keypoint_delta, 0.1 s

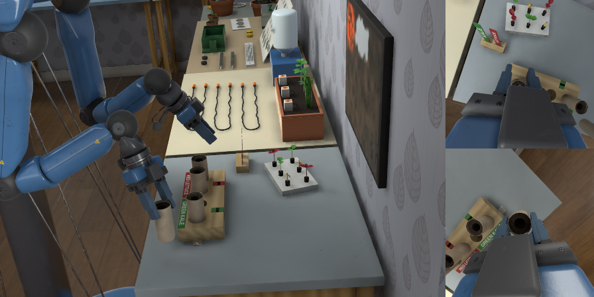R -212 746 1181, 32 91 -25, -61 0 -79, 45. L -98 709 1498, 57 82 8, 14 0 -99, 34. Base. Camera 880, -4 45 89, 100 9 0

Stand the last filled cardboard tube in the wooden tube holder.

R487492538497500514518500511 L548499510500500523490500509 B500500500
